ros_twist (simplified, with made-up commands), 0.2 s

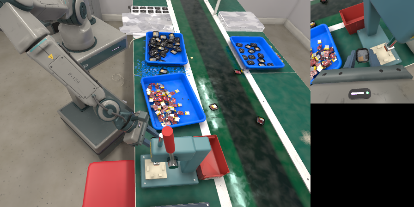R 669 -127 98, 64 36 -68, 48 -88 -1, 36. Camera 823 -370 696, -36 50 -79, 76 65 6

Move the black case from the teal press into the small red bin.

twist: {linear: {x: 0.099, y: 0.148, z: 0.039}, angular: {x: -0.03, y: 0.11, z: -0.69}}
gripper: {position: 0.029}
